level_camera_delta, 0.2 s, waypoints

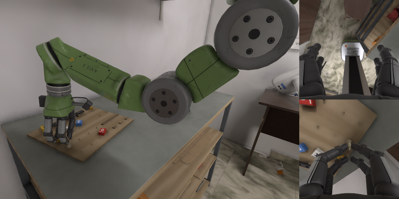R -260 312 419, -10 100 -1, 8 0 -100, 6, tips 18 -10 147, 18 12 146, -18 10 147, -18 -10 147. L -255 166 65, 0 100 0, 16 0 99, 126, tips 18 74 147, 18 -74 147, -18 -74 147, -18 74 147. Base. Camera 357, 2 37 93, 100 -6 0

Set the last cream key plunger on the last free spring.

R500493500500500500494t500501500i500497500m500496500r500504500 L500500500500500500500 B500500500
